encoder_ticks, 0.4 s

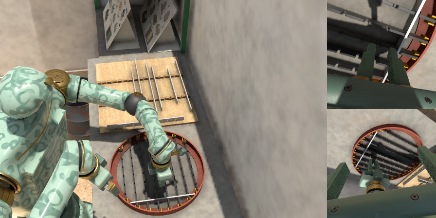R joints 131 47 -84 120 156 -106 49, 370 -130 311, 9 26 -96, -89 45 3, 110. L joints 83 11 -67 82 120 -134 -41, 526 35 89, 1 -1 -100, 43 -90 1, 20. Torso joints 300. Base. Camera 612 -595 1176, -9 67 -74, 98 17 3
3540,2581,1095,3411,3825,841,2604,110,2991,2177,1284,2976,3414,526,1586,20,300,0,0,2048

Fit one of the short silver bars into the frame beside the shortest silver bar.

3540,2580,1095,3411,3825,841,2604,110,2989,2400,1258,3206,3488,551,1778,20,300,0,0,2048
